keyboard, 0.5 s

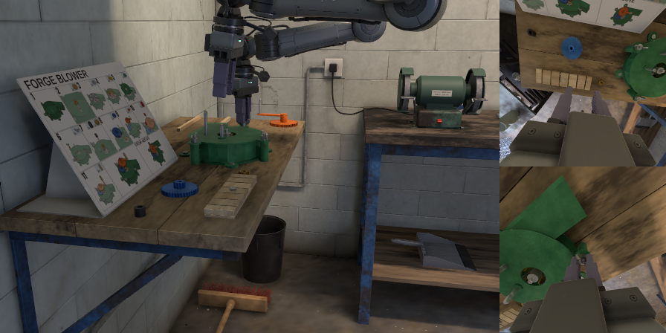R -20 283 1452, 0 100 0, 58 0 82, 15. L -59 145 1061, -12 99 3, 23 0 97, 39. Base. Camera 1217, 0 29 96, 100 0 0

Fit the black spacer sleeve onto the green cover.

R> z25 L> a1 x3
